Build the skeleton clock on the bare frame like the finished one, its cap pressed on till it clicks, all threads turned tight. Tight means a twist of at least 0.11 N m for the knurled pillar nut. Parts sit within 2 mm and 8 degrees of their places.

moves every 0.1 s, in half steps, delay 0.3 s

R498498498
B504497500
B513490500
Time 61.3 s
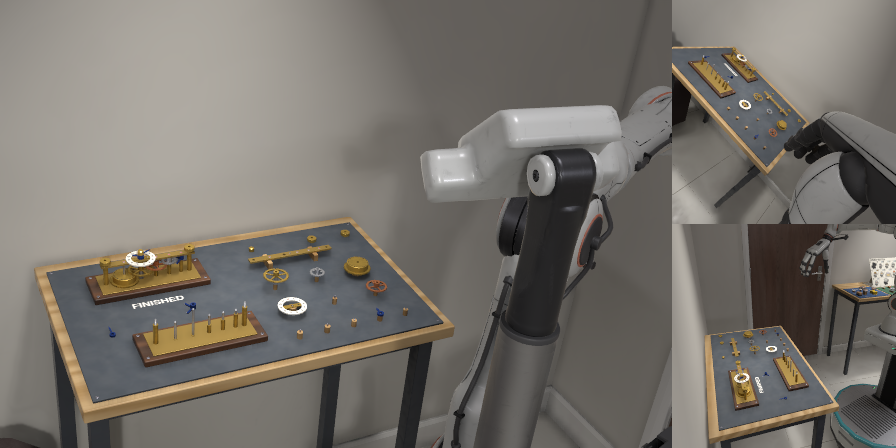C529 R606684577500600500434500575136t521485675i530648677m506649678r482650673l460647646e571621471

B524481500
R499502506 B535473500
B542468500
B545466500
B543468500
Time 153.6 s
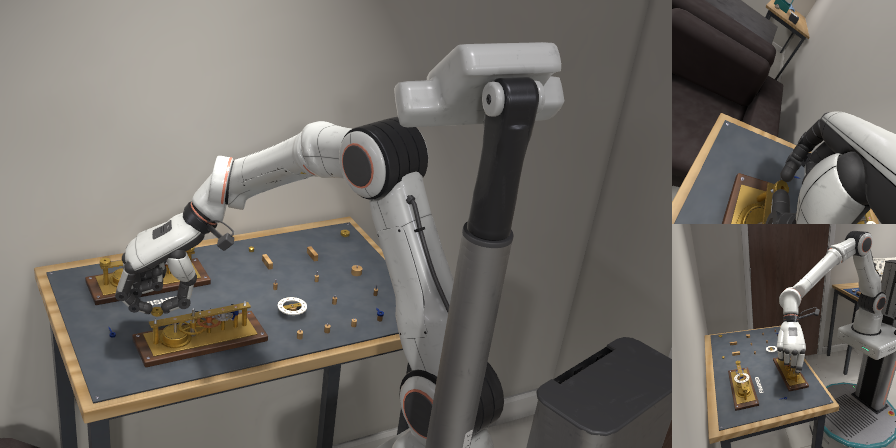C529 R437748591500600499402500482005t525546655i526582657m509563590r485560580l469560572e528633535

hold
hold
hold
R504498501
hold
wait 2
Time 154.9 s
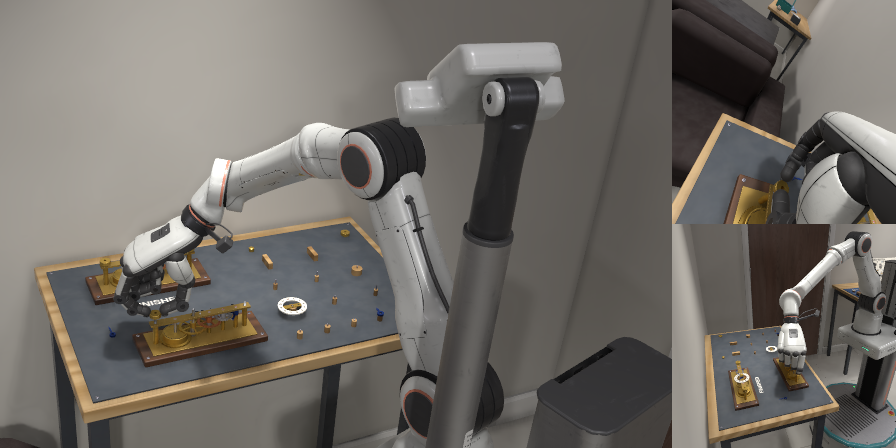C529 R437749592500600501402500482005t525546655i526582657m509563590r485560580l469560572e528634535

R502504500
R502504500
R502502500
R502498500
hold
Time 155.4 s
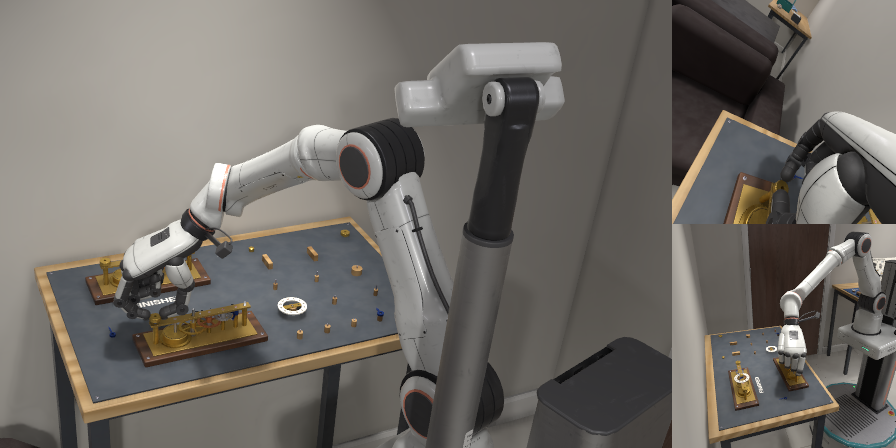C529 R437751592500600501402500482005t525546655i526582657m509563590r485560580l469560572e528634535

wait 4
R502498500500516500500
R502498500500532500500
R502498500500538500500
R502498500502538500500
R504498499502538500500t500510496m500501499r500501499
R504498497500536502500
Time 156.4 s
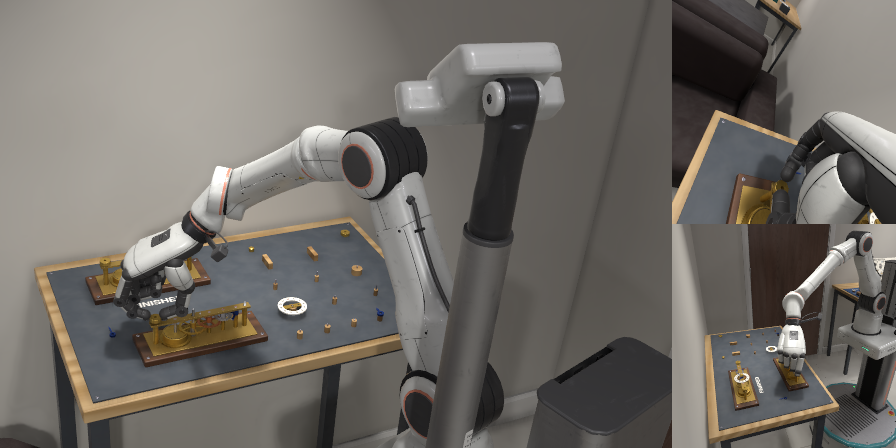C529 R437751592500600501400500494005t525546655i526582657m509563590r485560580l469560572e529632533

R502498498500522502500
R502498498502506500500
hold
hold
R502500500498500500500t500508497i501493496
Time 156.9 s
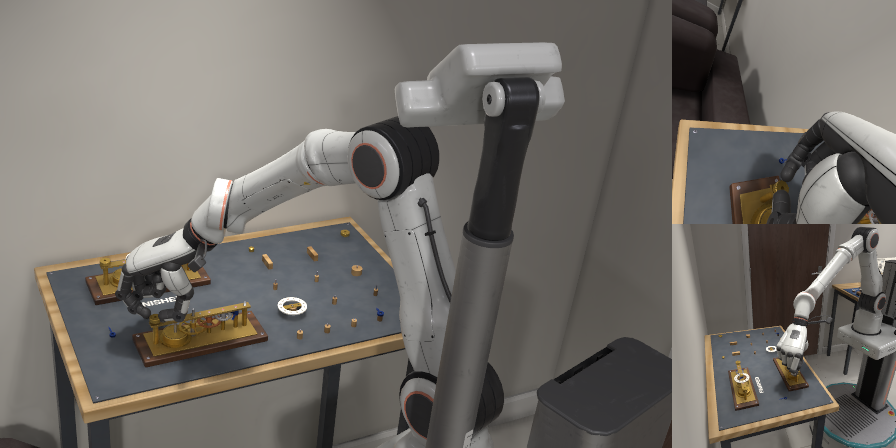C529 R437751592500600501403500525006t524546655i526582657m509564589r486561579l469560572e532629527

R504502501496500501500t500503499i500497499
R504508501t500499500i500501500
R506512501t500498500
R510510500t500497500i500503500
R516508501t500497500i499503500
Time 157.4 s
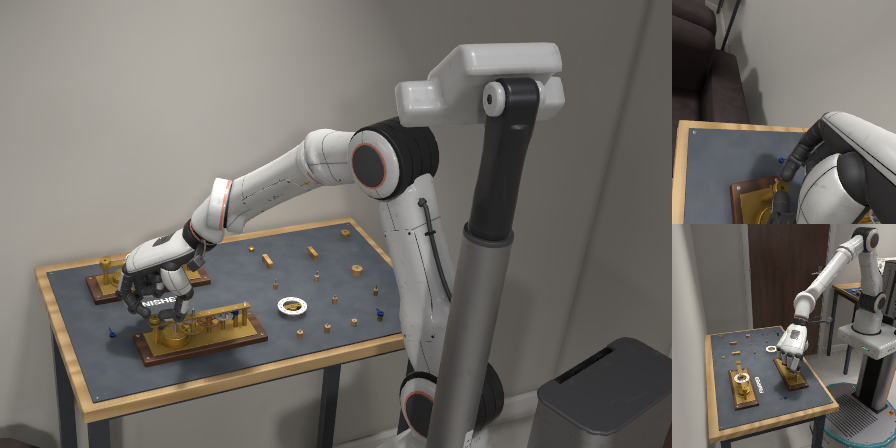C529 R437751592500600500403500525006t524546655i525582657m509564589r486561579l469560572e531629528

R531502513t500496500i499504500
R536500528t500499500
R495502531
R453500519i500497499
R461500489t500501500i500501499m500498507r500499502l500499502
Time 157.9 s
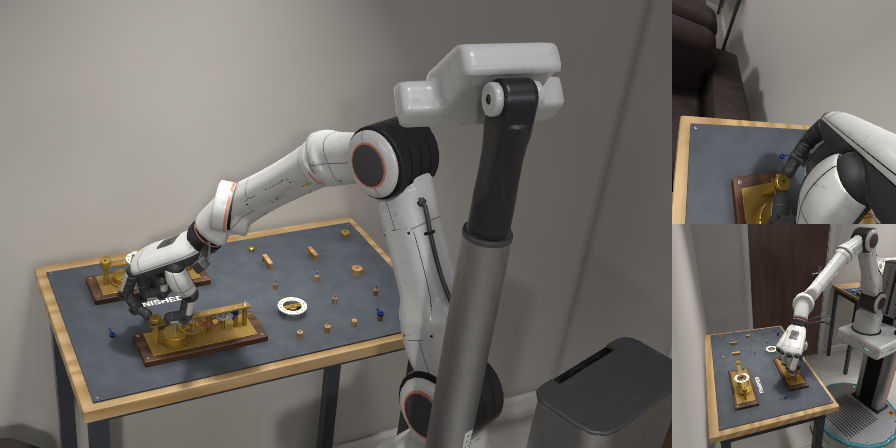C529 R440752593500600500403500525014t524542654i524590658m509564589r486561579l469560572e532629528

R495496460t500502500m500499508r501497509l500497508
R493494450i500501500m500499508l500498506
R477496453t504503499m500499507r500499506l501500504
R508500464t504506499r499500503l501500502
R549498479t502506499
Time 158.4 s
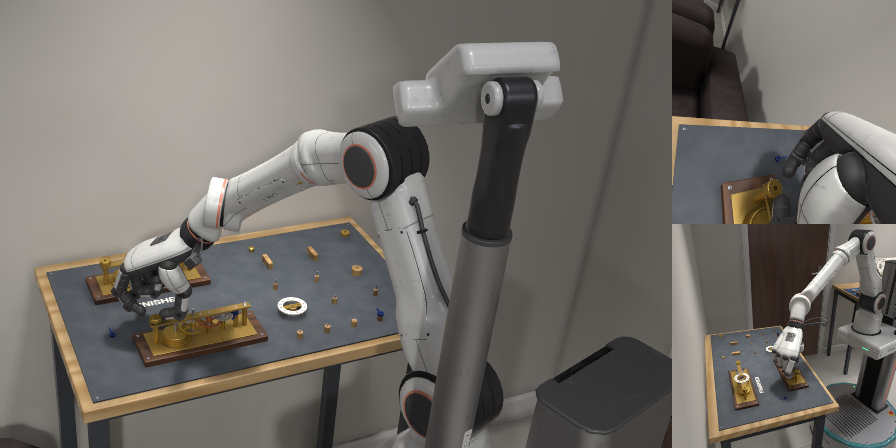C529 R436753595501600499403501525014t521541655i525589656m509562594r486559582l468558575e530631530

R543496511t500502500m500500502r500500503l501498503
R511498537t499500500m500500503r500500503l501499504
R511500549t499499500l500500502
R527500546i500498499r500499502l500500502
R496498535
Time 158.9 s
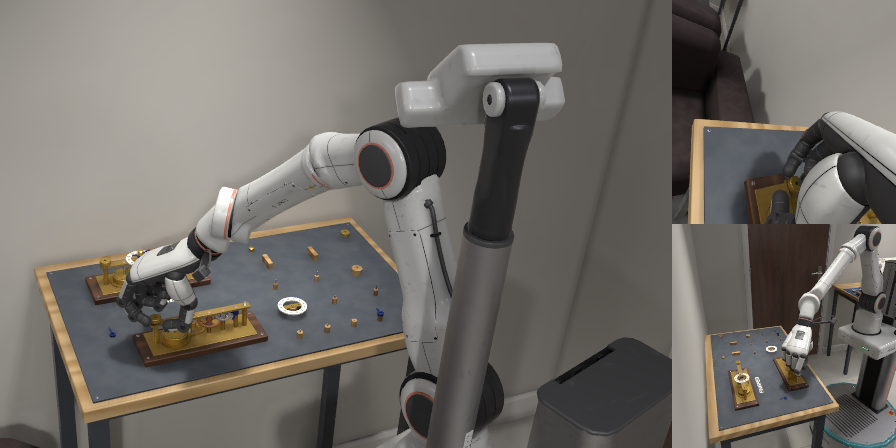C529 R440752589500600500403500525009t525545655i525590657m509561602r486558591l470556581e532629527

R453498521i500497499
R461500489i500499500m500501501
R493498459
R493494448
R477498451t504502500
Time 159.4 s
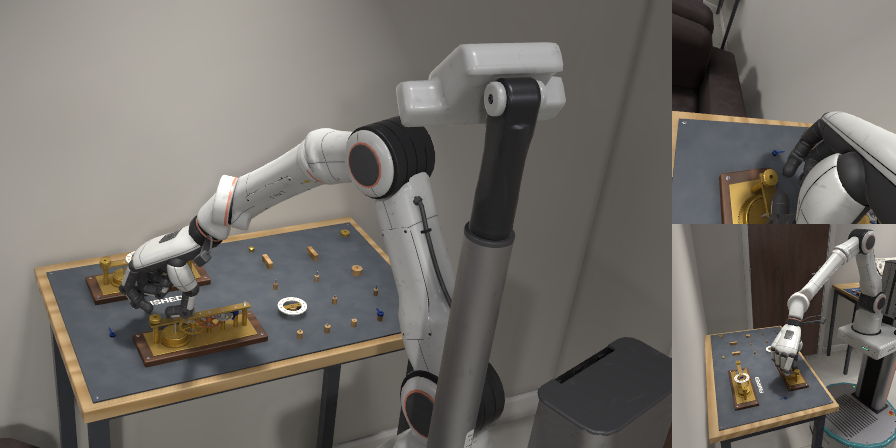C529 R437752598500600499403500525010t524544655i525589656m509561604r486557593l469556584e529632532

R508502464t505506499
R549500479
R543496511t500502499
R511496537t499500500
R511500551t499499500
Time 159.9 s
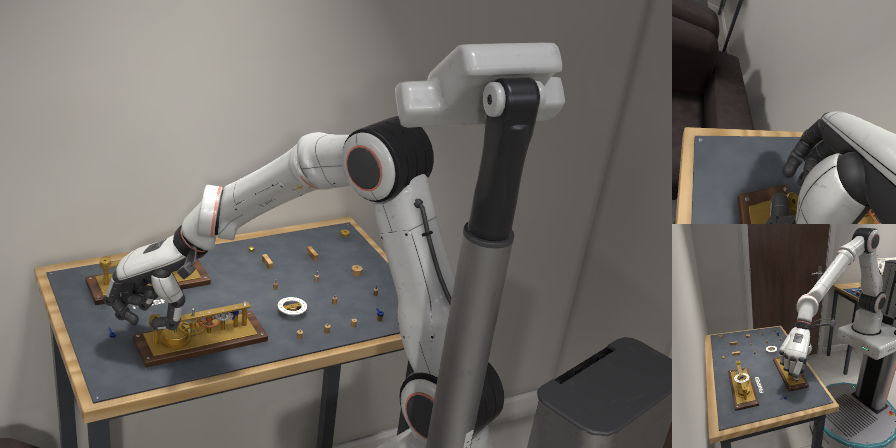C529 R435753587501600500403501525011t525543655i525589657m509562605r486557593l469556584e531629526

R527500546
R496500535
R455498518i500498499
R461498489r500500501l501500501
R495498460
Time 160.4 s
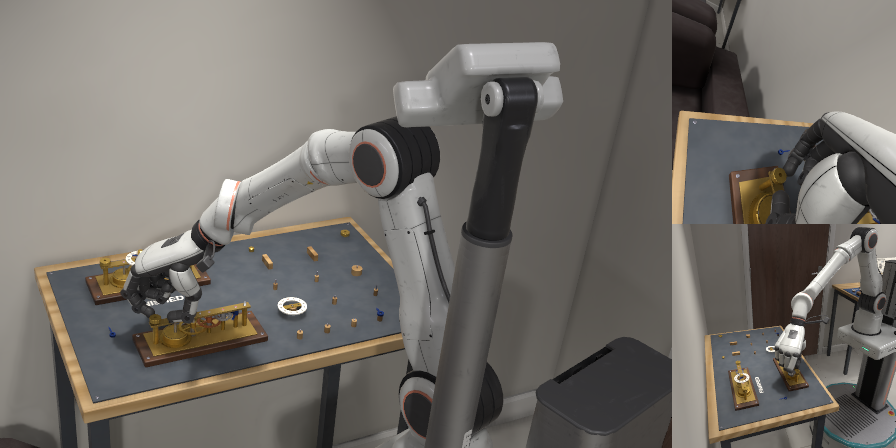C529 R442753596500600499403500525010t525544655i525589657m509562605r486557593l469556584e531630530

R493494450
R477498451
R507502462t504505499
R549500477t502506499
R540496509t500502500
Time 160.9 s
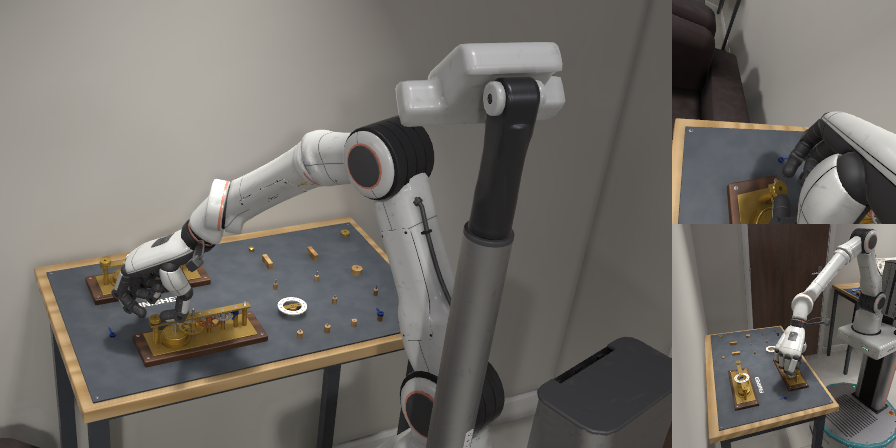C529 R436752592500600499403500525014t522540655i525589656m509562605r486557594l470556585e530630529

R511496537t499500500
R511500551t499499500
R528500552i499499500
R496500535i500498500
R455500520
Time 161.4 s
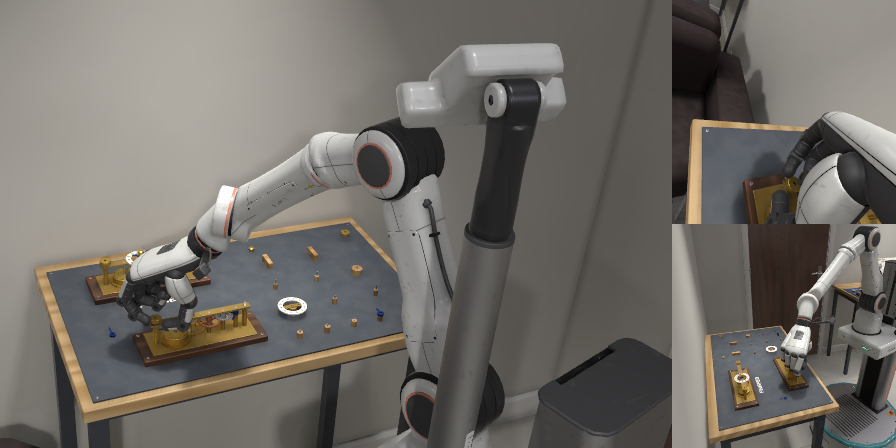C529 R439752589500600499403500525010t525545655i525590656m509562605r486557594l470556585e532629527

R463500488
R493498459
R491494451
R471498454
R473502472t504505499
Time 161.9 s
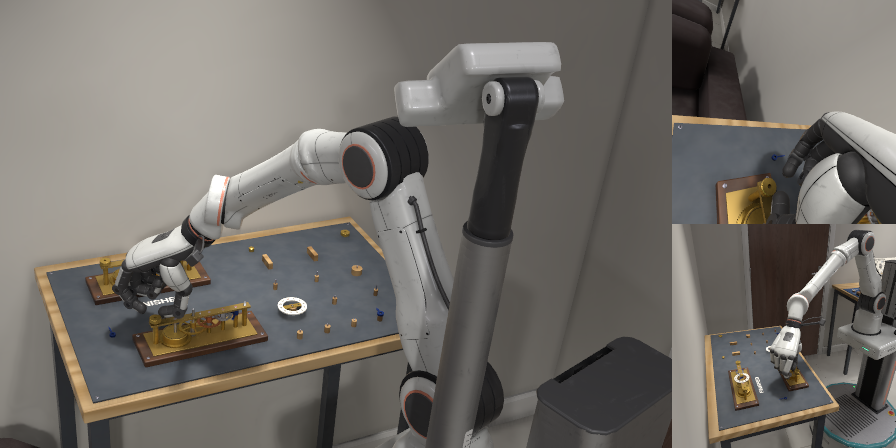C529 R436753596501600499403501525011t522544655i525589657m509562605r486557594l470556585e530631530

Rt503507498
Rt501504499
R502496500t499500500
R508496497
R539496489
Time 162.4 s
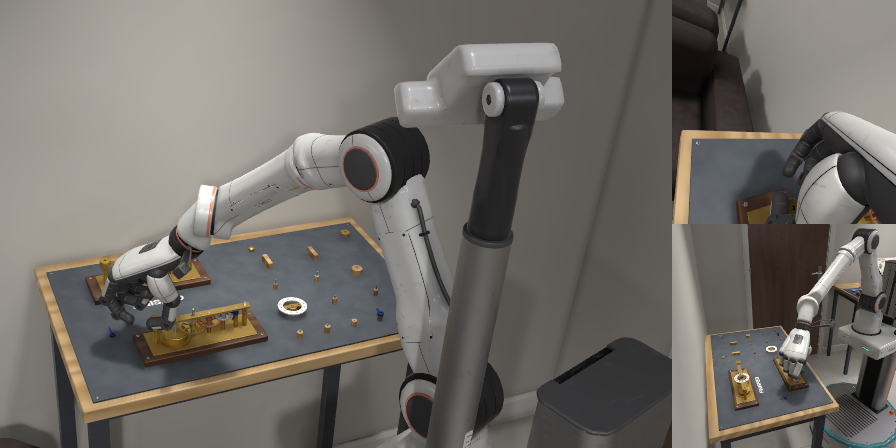C529 R432753588501600500403501525010t526545654i525589657m509562605r486557594l470556585e529630527

R563496487
R543496511
R509500537
R511502551
R527502550
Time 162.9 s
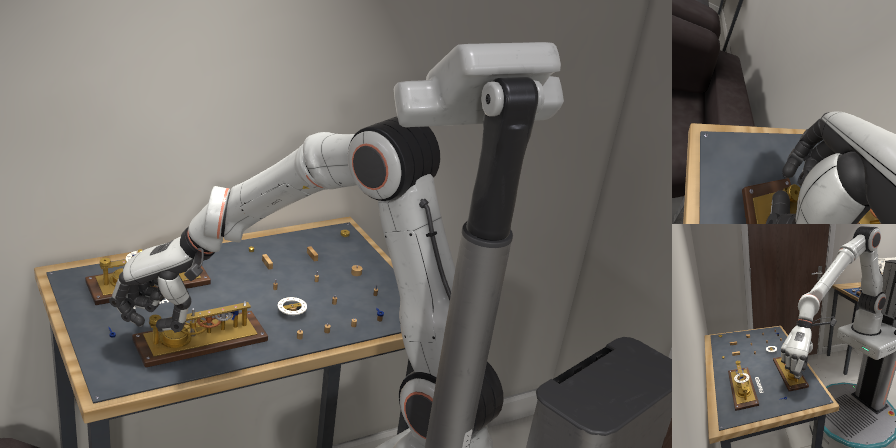C529 R439752587500600500403500525010t524545654i525589657m509562605r486557594l470556585e533628525

R496500535i500497499
R453498519
R461498489
R493498459
R493496448
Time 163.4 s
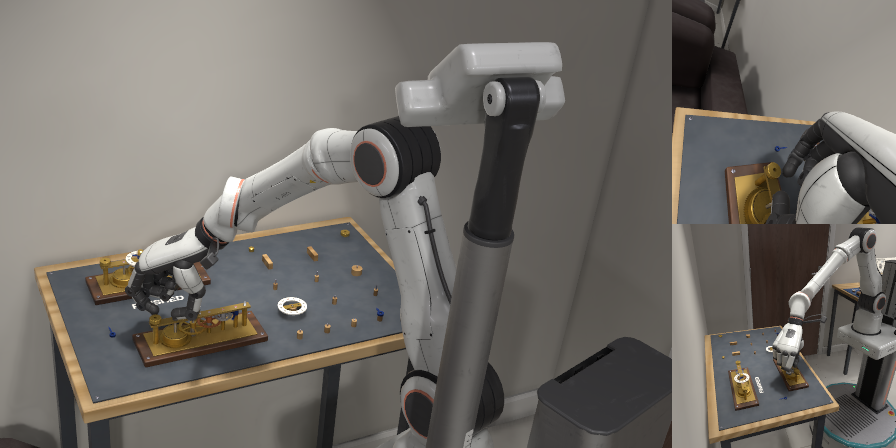C529 R441752597500600499403500525010t524544654i525589657m509562605r486557594l470556585e532630530

R479498449t506501500
R507500462
R547502477t504507498
R542498509t500502500
R511498537t499500500
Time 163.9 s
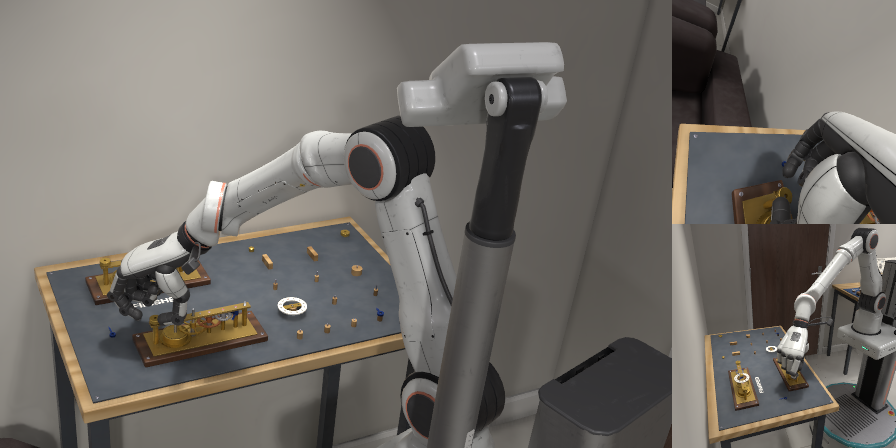C529 R434752590500600500403500525016t523539656i525589656m509562605r486557594l470556585e530630528

R511498551
R528498554i499499500
R497500537i500498500
R453500521
R461498489
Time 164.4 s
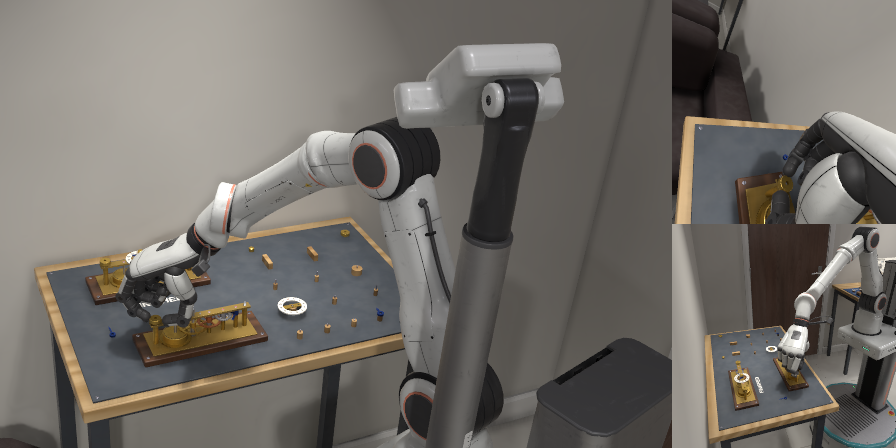C529 R441752594500600500403500525011t525544655i524591657m509562605r486557594l470556585e533629529

R495498460
R502496457
R491498461t506498501
R498498468
R513500471
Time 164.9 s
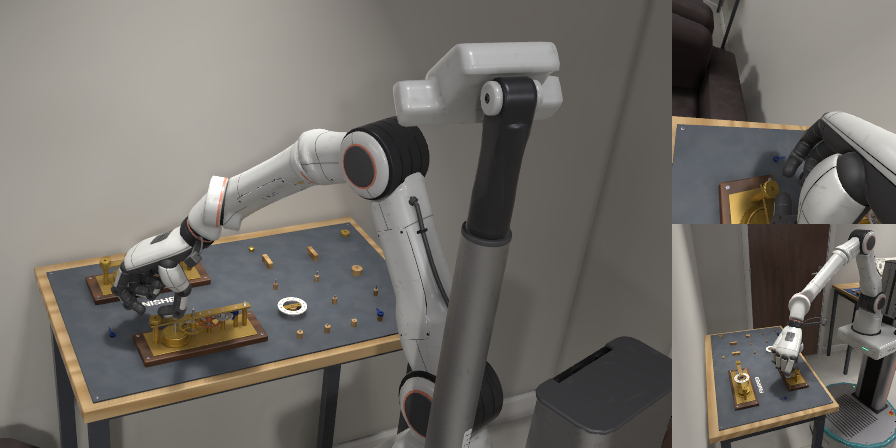C529 R436752596501600500403501525009t519546654i525589657m509562605r486557594l470556585e530631530

R516502485t517501500
R510498510
R507500515t500501500
Rt496500500
hold
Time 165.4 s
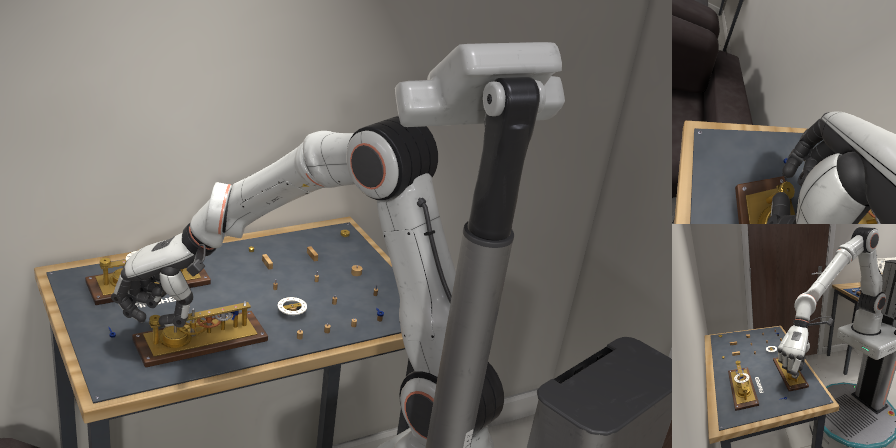C529 R437752590500600500403500525011t525543655i525589657m509562605r486557594l470556585e531629527

hold
hold
Rt500503500i501497500
Rt500505500i501495500
R502498498i501495500
Rt499499500i500495500
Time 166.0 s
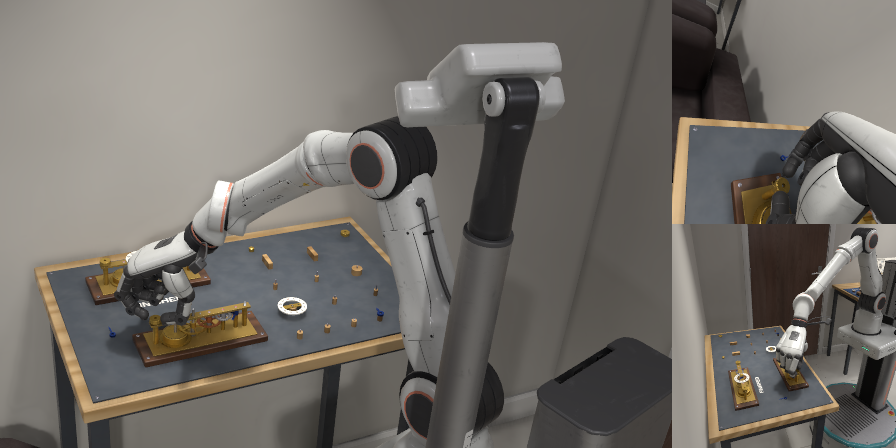C529 R438752592500600500403500525010t525545655i525589657m509562605r486557594l470556585e531630528

Rt500502498i500496498r500500499l500500499
Rt501510495i501490494m500500497r500501496l500500497
Rt502518492i503484491m500499495r500500496l500500496
Rt502519491i503483490r500500496l501501496
R502500500500502500500t502520491i503482491m500500495r500500496l501501496
R502500498500514500500m500500496r500500496
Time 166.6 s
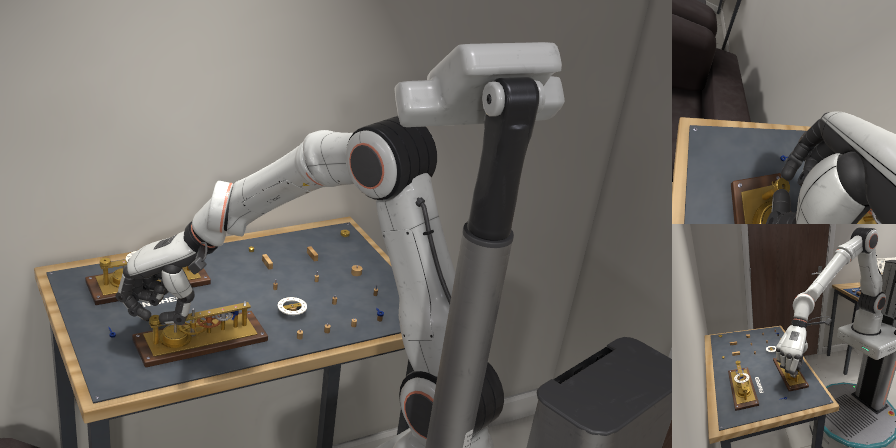C529 R438752592500600500403500525005t524547654i526583656m509562603r486557592l470556583e531630528

R502500498500526500500i504482491m500500496r500501496l500501497
R504502497500532500500m500500496r500501496l500501497
R504502499500532500500t505520490m500500496r500501496l500501497
R503502495500528500500t504520490i501482490m500500496r499501496l500501497
R503502495500526500500m500501496r499501497l500501497
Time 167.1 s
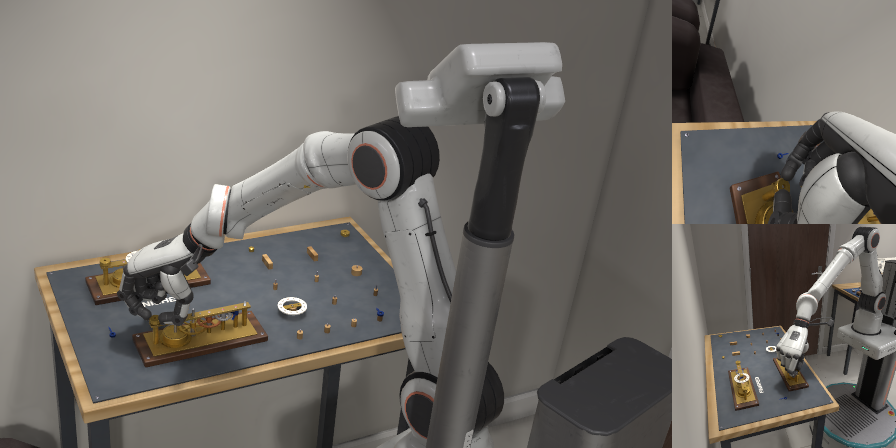C529 R438752592500600499409500541004t523548655i528583656m509562595r486558585l470558577e532628526

R504502497500524500500
R504502499500524498500t506520490m500502498r500502498
R504502497502522498500
R504502497502520500500
R504502497500522500500
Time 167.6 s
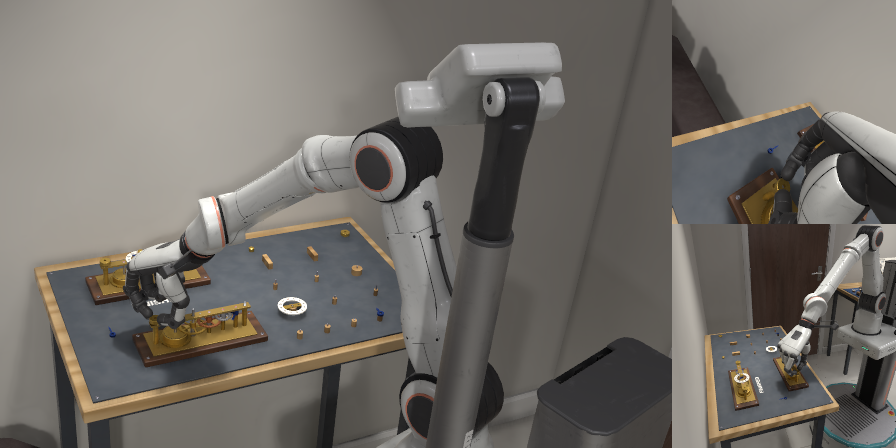C529 R438752592500600499421501562004t523548655i525583657m509563590r486559581l469559573e532627522

R504502497500524500500
R504502497500526500500
R504502497500530500500
R502502498502532498500
R502502498502532498500
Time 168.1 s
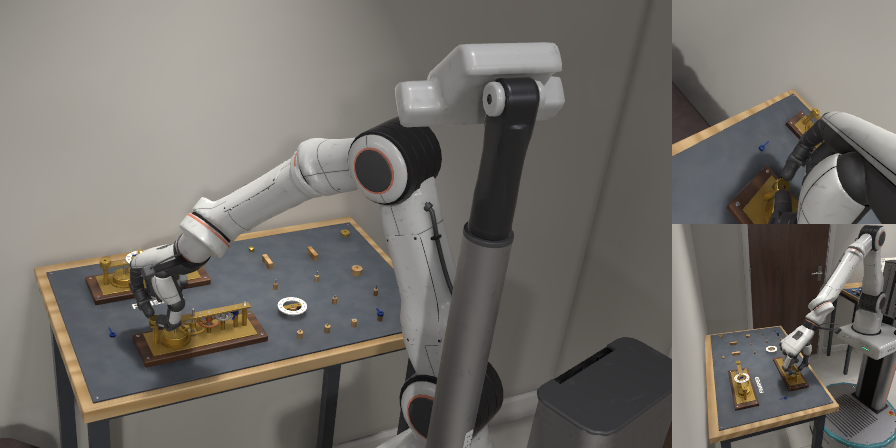C529 R438752592499600499436500577005t523548655i525583657m509564589r486560580l469559573e531627520

R504502497500532500500
R504502497500534500500
R502500498502534500500
R502500498502532500500
R504500497500532500500
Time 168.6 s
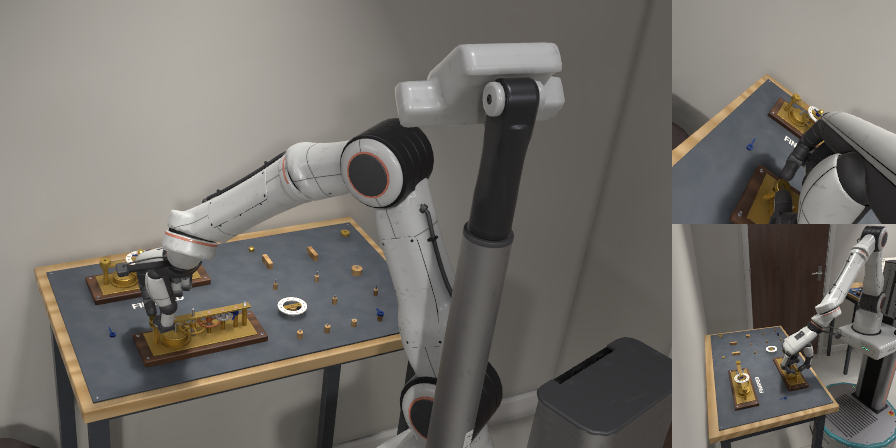C529 R438752592499600499459500591005t522548655i525583657m509564589r486560580l469559573e529628519

R504500497500534498500t508520490r499501499
R504500497500534498500
R501502496500534500500
R501502496500534500500
R501502496500534498500
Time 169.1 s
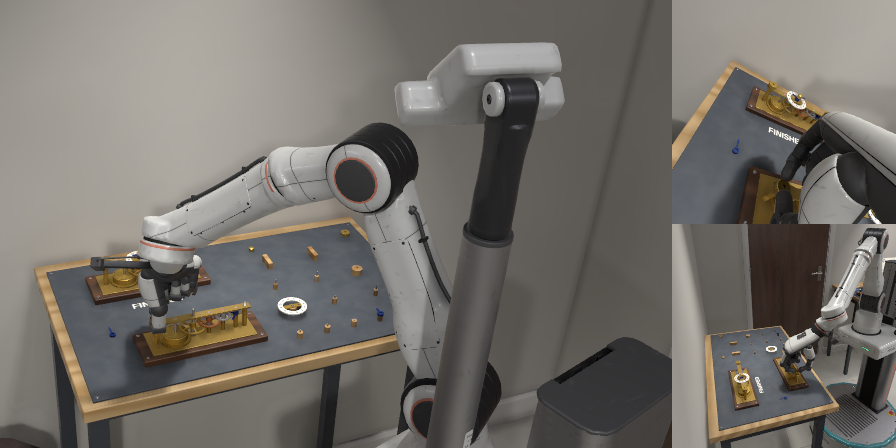C529 R438752592499600500487500599005t521548655i525583657m509564589r486560580l469559573e524629518

R502500498500530498500
R502502498500520500500
R502502498500514500500
R502498500500496500500t510520490
hold
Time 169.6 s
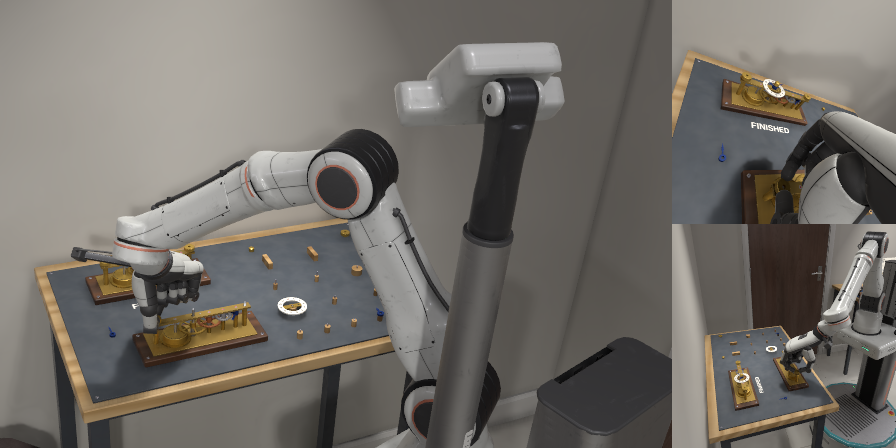C529 R438752591499600500516500599005t520548655i525583657m509564589r485561580l469559573e518633519

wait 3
R502496500t506513494i502489494
R502492500t501502499i500498499
R502480502t500499500i500501500
R507466507t500498500i500502500
R526466532500498500500t500497500i500503500
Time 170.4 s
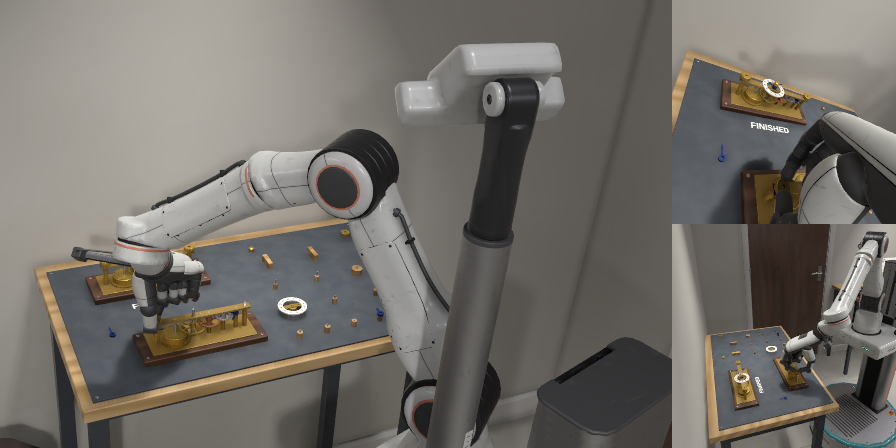C529 R438752591499600500514500599005t521548655i525583657m509564589r485561580l469559573e518633519

R547480557500496500500t501493500i499508500m500498507r500500504l500499502
R561490576500494500500t502494500i499509500m500499508r500498505l501497508
R566496582500494500500m499500508r500497510l501498505
R568500585500494500500t502498500m499500508r500499506
R568500585500494500500m500499507r500500505l501498504
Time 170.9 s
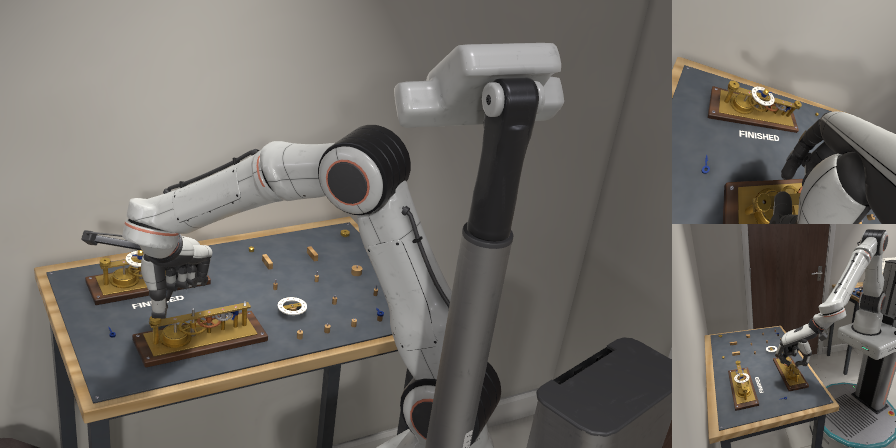C529 R443746598499600500513500599010t522544655i525587657m509563591r485560580l469559573e523630520

R568502585502494500500m500499506r500500503
R568502583502494500500r500500503
R568504583502494500500r500500502l501500502
R566504586502494502500r500499502
R566506584502494502500l500501502
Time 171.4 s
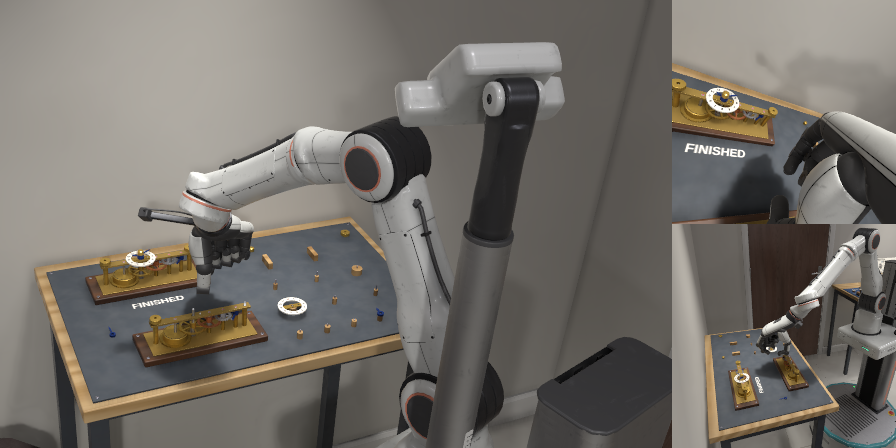C529 R462747624500600499506501600017t524539655i524594657m509562605r486558591l470554582e530630529

R566506586502494500500
R566508584502494500500
R566510584504494499500
R568510585504494499500
R566508584502494502500
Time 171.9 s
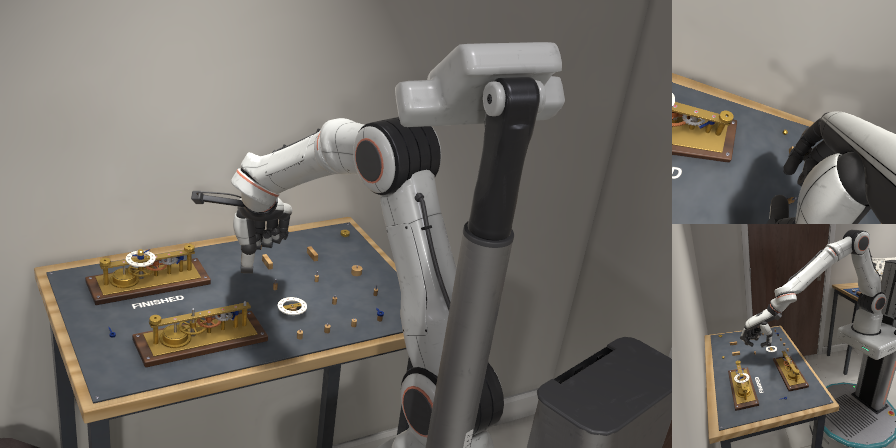C529 R480749647500600498499502600017t524539655i524594657m509562605r486557594l469555584e535634540

R566510586502494502500
R566510586502494500500
R566512584502494500500
R564512582502494500500
R564514584502494500500
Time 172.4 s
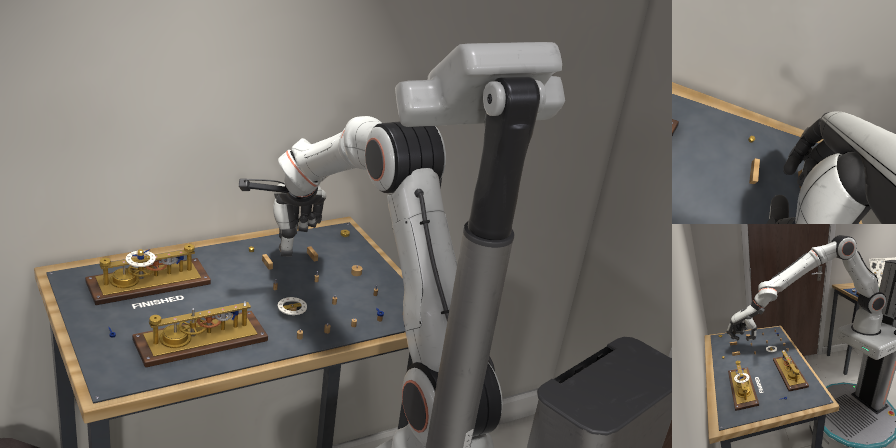C529 R496752668499600499493501600017t524539655i524594657m509562605r486557594l469555585e539640551

R564516584502494502500
R564518582502494502500
R563518580504494501500
R556520573504494499500
R550522564502496500500
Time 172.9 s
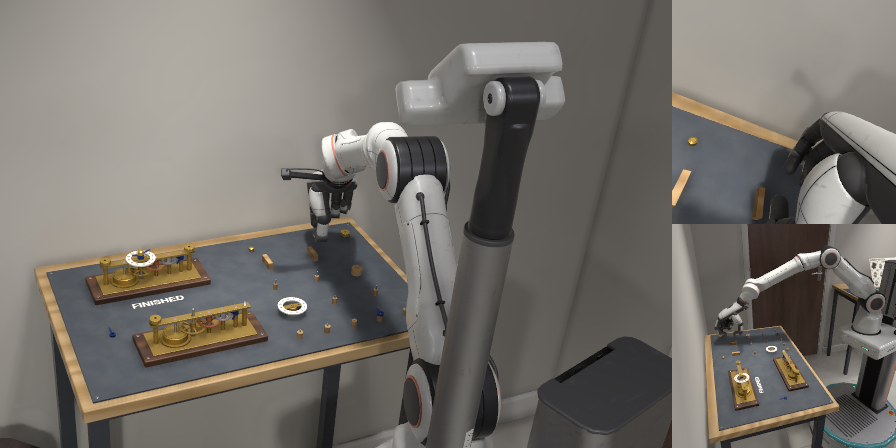C529 R515756694500600498487502599017t524539655i524594657m509562605r486557594l469555585e546657570

R535524549502498502500
R521520529504498501500
R508510513
R500502502502500500500
hold
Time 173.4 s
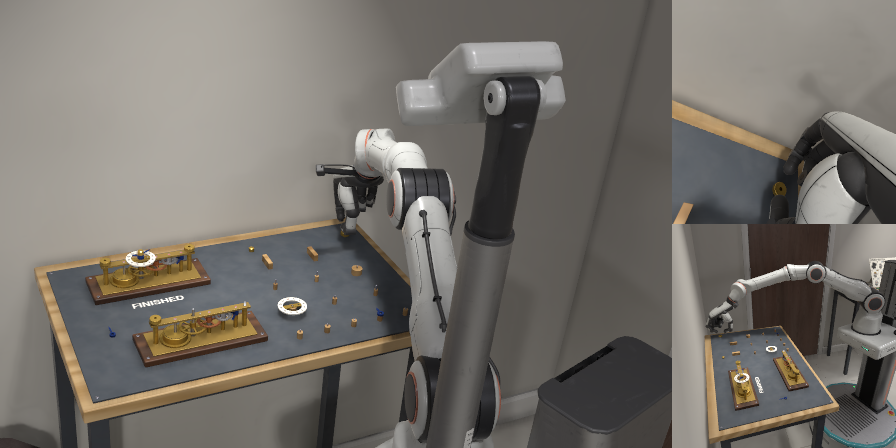C529 R528763712499600498482501598017t524539655i524594657m509562605r486557594l469555585e551675581

hold
hold
hold
R497496496
hold
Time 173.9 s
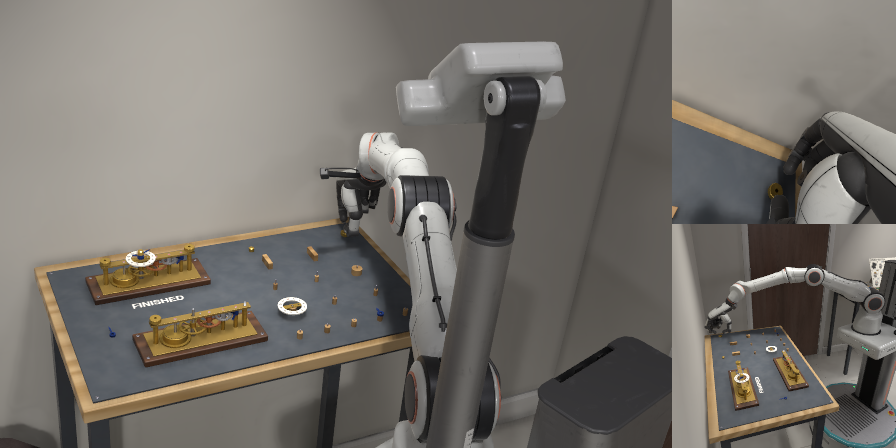C529 R529764713500600499482501598017t524539655i524594657m509562605r486557594l469555585e551675581

hold
R499496496
hold
hold
R500506498
R499516496
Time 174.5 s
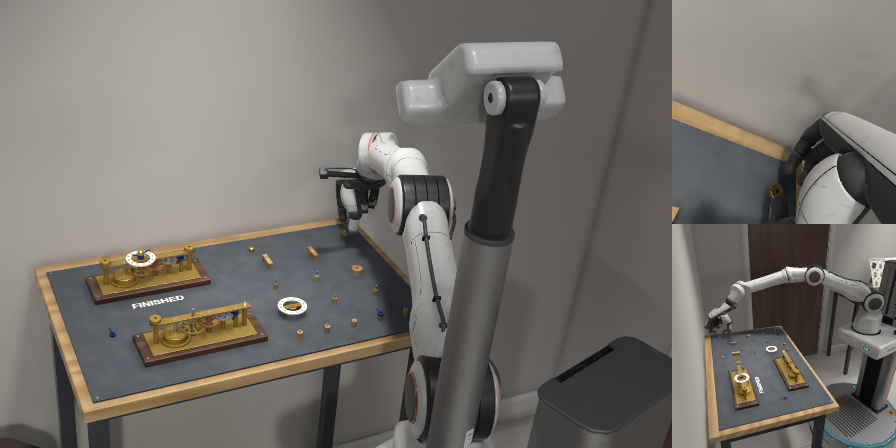C529 R529763713500600499482500598017t524539655i524594657m509562605r486557594l469555585e551675581

R499518496
R499512496
R502506498
hold
hold
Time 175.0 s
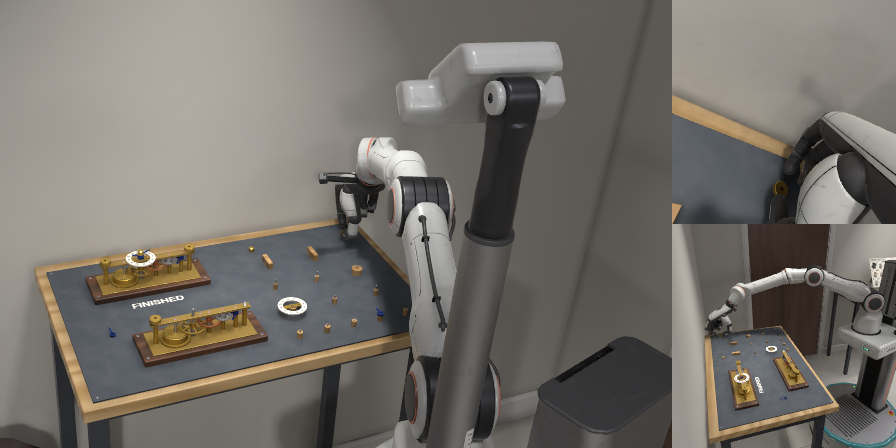C529 R528767713500600499482501598017t524539655i524594657m509562605r486557594l469555585e551676581

R499496496
hold
Rt500503500i500497500
R500496498t500505500i500495500
Ri500495500
Ri501494500
